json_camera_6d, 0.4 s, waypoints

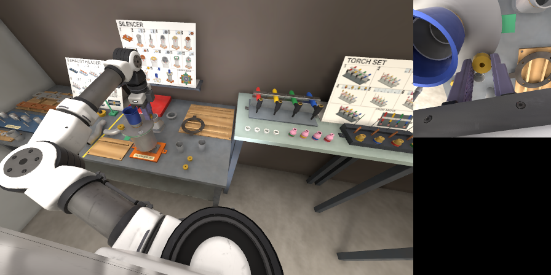R -253 -100 621, -1 66 75, 4 -75 66, 24. Base. Head 11 49. Camera 610, 0 -66 -75
{"arm": {"position": [-0.253, -0.100, 0.621], "rotation": [-0.999, -0.037, 0.022, 0.042, -0.749, 0.661], "gripper": 0.024}, "base": [0.000, 0.000, 0.000], "head": [0.199, 0.848]}

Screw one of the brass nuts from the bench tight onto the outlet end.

{"arm": {"position": [-0.253, -0.101, 0.620], "rotation": [-0.996, -0.070, 0.051, 0.086, -0.745, 0.661], "gripper": 0.035}, "base": [0.000, 0.000, 0.000], "head": [0.198, 0.848]}
